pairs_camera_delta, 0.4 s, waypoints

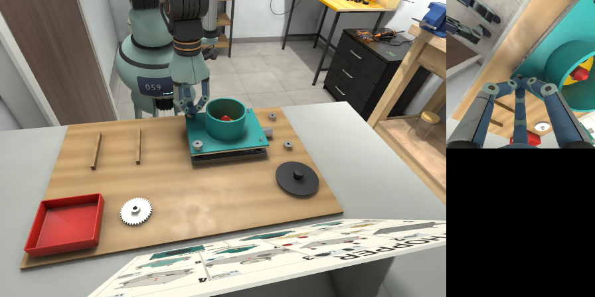R -83 -105 644, -4 71 70, 38 66 -65, 0, tips 0 -7 146, 5 4 146, -7 3 146. Base. Camera 470, 5 -70 -71

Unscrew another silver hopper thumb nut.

position x=+0 y=+6 z=+6 rotation rx=+2.4 ry=-39.0 rz=-39.0 thumb thumb_x=+0 thumb_y=+7 thumb_z=-3 index index_x=-9 index_y=-6 index_z=-5 middle middle_x=+11 middle_y=-5 middle_z=-5 | base forward=+0 left=+0 turn_left=+0.0
